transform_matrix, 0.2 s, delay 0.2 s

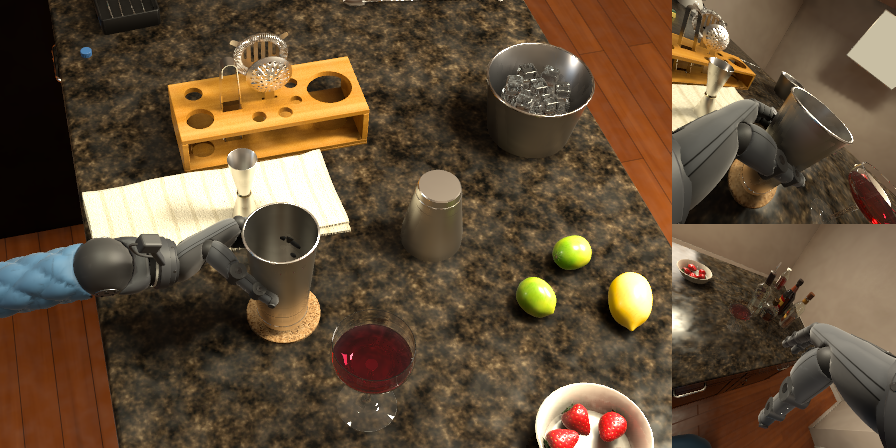R 425 80 369, 0 0 -100, 100 0 0, 96, tips 17 -13 122, 29 106 124, 6 107 125, -18 107 121. L 400 570 103, 94 16 -31, 17 -98 2, 74, tips 17 -3 126, 28 -93 126, 6 -93 126, -17 -92 121. Camera 818 -95 1170, -29 56 -78, 87 49 4
right matrix: 0.000 1.000 -0.002 0.425 1.000 0.000 -0.001 0.080 -0.001 -0.002 -1.000 0.369; gripper: 0.096; thumb: 0.017 -0.013 0.122; index: 0.029 0.106 0.124; middle: 0.006 0.107 0.125; ring: -0.018 0.107 0.121
left matrix: 0.300 0.172 0.938 0.400 0.076 -0.985 0.156 0.570 0.951 0.024 -0.308 0.103; gripper: 0.074; thumb: 0.017 -0.003 0.126; index: 0.028 -0.093 0.126; middle: 0.006 -0.093 0.126; ring: -0.017 -0.092 0.121

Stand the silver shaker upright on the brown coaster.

right matrix: 0.000 1.000 -0.001 0.425 1.000 0.000 0.000 0.080 0.000 -0.001 -1.000 0.369
left matrix: 0.300 0.171 0.938 0.400 0.075 -0.985 0.156 0.570 0.951 0.024 -0.308 0.104; gripper: 0.076; thumb: 0.017 -0.002 0.126; index: 0.028 -0.096 0.126; middle: 0.006 -0.095 0.126; ring: -0.017 -0.094 0.121
